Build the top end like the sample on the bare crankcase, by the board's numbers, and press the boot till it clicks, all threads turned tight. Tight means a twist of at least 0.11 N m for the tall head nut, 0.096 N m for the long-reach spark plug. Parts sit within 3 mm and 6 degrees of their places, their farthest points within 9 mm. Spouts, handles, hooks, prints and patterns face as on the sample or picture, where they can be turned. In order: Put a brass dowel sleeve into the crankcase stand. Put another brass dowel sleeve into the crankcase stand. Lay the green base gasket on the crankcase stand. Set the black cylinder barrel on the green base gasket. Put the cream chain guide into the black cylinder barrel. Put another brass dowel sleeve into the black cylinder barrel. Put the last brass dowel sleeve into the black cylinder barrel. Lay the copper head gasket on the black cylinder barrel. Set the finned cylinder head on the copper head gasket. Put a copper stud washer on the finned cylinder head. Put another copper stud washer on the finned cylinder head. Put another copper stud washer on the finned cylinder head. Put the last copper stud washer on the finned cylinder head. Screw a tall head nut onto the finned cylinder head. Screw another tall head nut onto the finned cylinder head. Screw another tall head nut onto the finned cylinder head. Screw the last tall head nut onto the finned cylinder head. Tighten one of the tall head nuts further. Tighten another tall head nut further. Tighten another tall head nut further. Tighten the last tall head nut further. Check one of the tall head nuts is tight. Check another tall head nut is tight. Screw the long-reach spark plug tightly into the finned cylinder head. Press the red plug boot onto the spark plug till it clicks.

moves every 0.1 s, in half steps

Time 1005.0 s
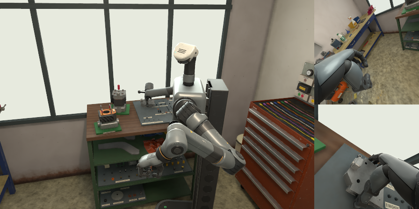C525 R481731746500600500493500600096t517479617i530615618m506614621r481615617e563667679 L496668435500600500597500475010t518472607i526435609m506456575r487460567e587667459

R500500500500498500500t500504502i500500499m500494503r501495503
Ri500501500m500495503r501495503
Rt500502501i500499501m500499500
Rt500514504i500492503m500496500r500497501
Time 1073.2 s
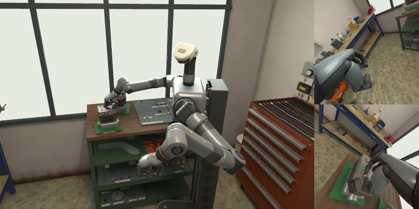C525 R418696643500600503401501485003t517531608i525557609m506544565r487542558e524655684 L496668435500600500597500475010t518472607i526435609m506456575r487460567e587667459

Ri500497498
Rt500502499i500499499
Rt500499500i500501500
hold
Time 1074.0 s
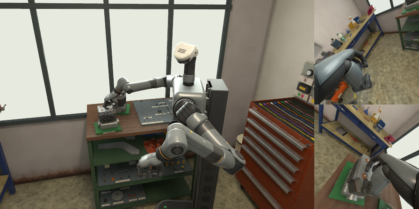C525 R418696643500600503401501485013t517525608i526566609m506544569r487541561e524655684 L496668435500600500597500475010t518472607i526435609m506456575r487460567e587667459

Rm500500506r500499505
Rr500499504
hold
Rm500500501
hold
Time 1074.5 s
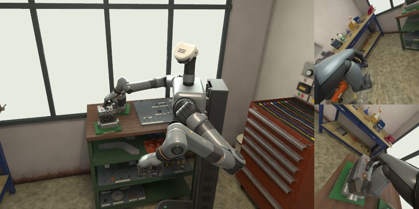C525 R418696643500600503401501485014t517525608i526568609m506544574r487540566e524655684 L496668435500600500597500475010t518472607i526435609m506456575r487460567e587667459

R500496500
R500494500
R500488500
R500484500
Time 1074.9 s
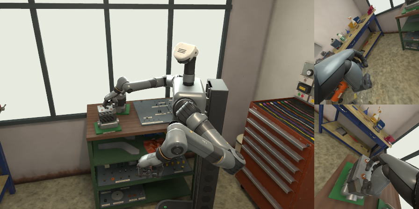C525 R418695643500600503401500485014t517525608i526568609m506544575r487540566e524654684 L496668435500600500597500475010t518472607i526435609m506456575r487460567e587667459

R500474500499500502500
R500466500497500501500
R502466501496500499500
R499472502
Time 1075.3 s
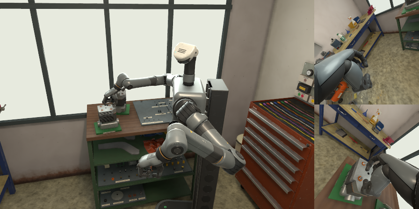C525 R418688643500600501401500485014t517525608i526568609m506544575r487540566e524652684 L496668435500600500597500475010t518472607i526435609m506456575r487460567e587667459

R499480502498500499500
R500490500
R500496500
hold
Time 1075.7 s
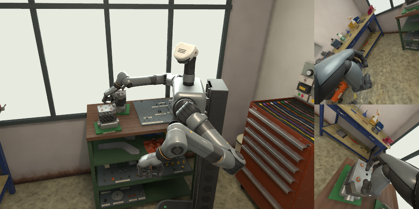C525 R418686643500600500401500485014t517525608i526568609m506544575r487540566e523651685 L496668435500600500597500475010t518472607i526435609m506456575r487460567e587667459

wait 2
Ri500500501
Rt500496506i501506508
Rt499484514i501520515
Rt500474515i503531513
Rt500469508i502528506
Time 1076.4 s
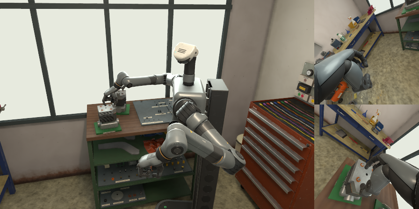C525 R418686643500600500401500485039t516511621i527588624m506544575r487540566e523651685 L496668435500600500597500475010t518472607i526435609m506456575r487460567e587667459

Rt501478501
Ri501507498
Rt500495498i500502499
Rt500497499
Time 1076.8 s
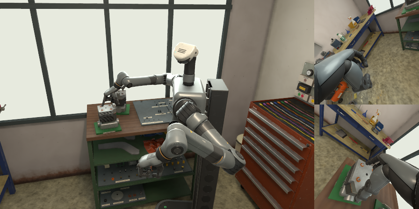C525 R418686643500600500401500485068t517489622i529603625m506544575r487540566e523651685 L496668435500600500597500475010t518472607i526435609m506456575r487460567e587667459

hold
hold
hold
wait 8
R500486500t500507502i500501500
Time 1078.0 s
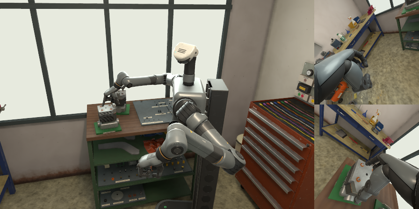C525 R418686643500600500401500485069t517487622i529601625m506544575r487540566e523651685 L496668435500600500597500475010t518472607i526435609m506456575r487460567e587667459

R503470503500496500500t500514502i500495500
R517456512500490500500t500518502i499490500
R536454523500482500500t500513500i499489499
R559476537498474499500t500510500i499490500
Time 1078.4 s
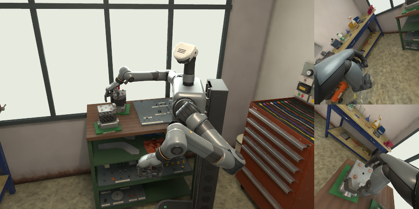C525 R421678646500600500402500478047t517504624i528591625m506544575r487540566e527645687 L496668435500600500597500475010t518472607i526435609m506456575r487460567e587667459

R572504548498468499500t500511500i499489500
R578524550500464500500t500515500i499488500
R576536549501462498500i499489500e578512501
R574546549501462498500t500508500i499488500
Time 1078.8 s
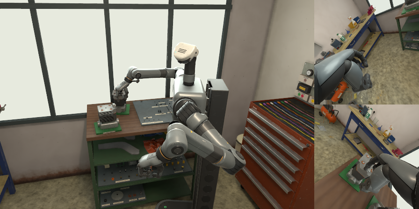C525 R439683657499600500413499451024t517520624i526576625m506544575r487540566e545641689 L496668435500600500597500475010t518472607i526435609m506456575r487460567e586667459

R572550548499464497500t500506500i499489500
R572552548499464497500t500506500i500494500
R572554548501464498500t500503500i500496500
R573558546501464498500t500500499i500497499
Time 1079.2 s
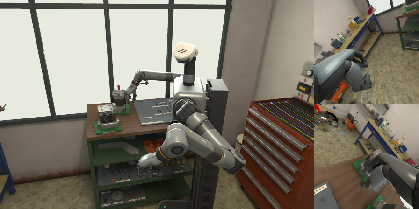C525 R453692666499600500427499432014t517525624i525568625m506544575r487540566e558650686 L496668435500600500597500475010t518472607i526435609m506456575r487460567e587667459

R569558545501464496500t500504499i499493499m500500499r500501499
R569562545501462496500t500502500i500499500m500500501r500500501
R565564544499462497500r500500501
R564568541499464497500i500503500m500500501r500500501
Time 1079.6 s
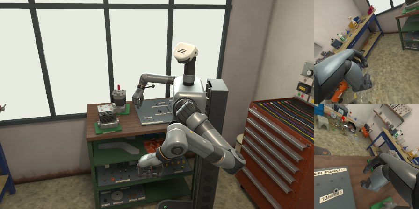C525 R469707677499600500451499413011t517527624i525565625m506543575r487540567e564656683 L496668435500600500597500475010t518472607i526435609m506456575r487460567e587667459

R561570538501464498500
R553570531501468498500i500501500
R538566524501476498500
R523550514501486498500
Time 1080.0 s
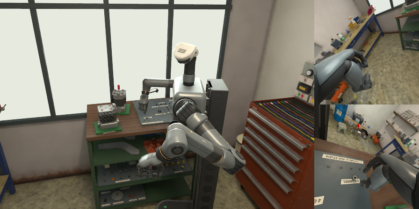C525 R479721683500600499470499405012t517527624i525566625m506543575r487540567e566660681 L496668435500600500597500475010t518472607i526435609m506456575r487460567e587667459

R509530505500494500500
R502516501e497498503
R500508500e497496503
hold
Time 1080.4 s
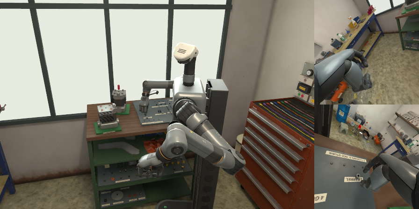C525 R479725683500600499472499404012t517527624i525566625m506543575r487540567e565660681 L496668435500600500597500475010t518472607i526435609m506456575r487460567e586667459

hold
hold
R505512491500508500500
R512524485503514499500
R511528487502512501500
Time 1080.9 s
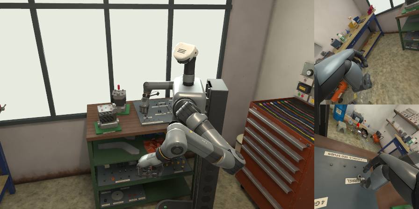C525 R480727682500600500466500406012t517527624i525566625m506543575r487540567e568661680 L496668435500600500597500475010t518472607i526435609m506456575r487460567e587667459

R505526491500508500500
R501522496
R500516500
R500508500
